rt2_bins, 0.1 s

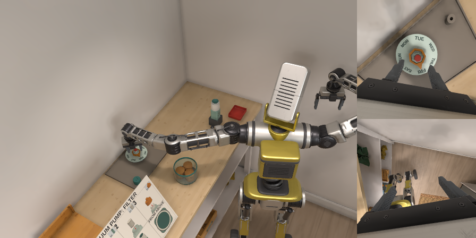R 293 -278 290, 0 0 -100, 0 -100 0, 110. L 106 784 78, 18 4 -98, 26 -97 0, 62. Base. Camera -1112 215 1541, 70 16 -69, 14 -99 -9

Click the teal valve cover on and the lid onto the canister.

0 128 128 128 128 128 128 0 112 124 127 128 131 103 110 128 128 128
